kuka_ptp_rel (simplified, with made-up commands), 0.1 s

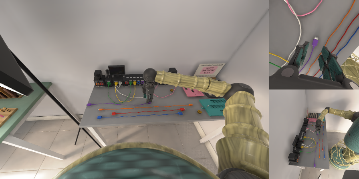R joints 79 47 97 123 -97 -96 151, 601 -133 70, 1 -4 -100, -97 -24 0, 42. Torso joints 594. Base. Camera 132 -5 646, 71 -3 -71, -5 -100 0

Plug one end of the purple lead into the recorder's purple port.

PTP_REL {A1 -0.28, A2 0.14, A3 -0.22, A4 -0.09, A5 -0.34, A6 0.56, A7 -0.20}
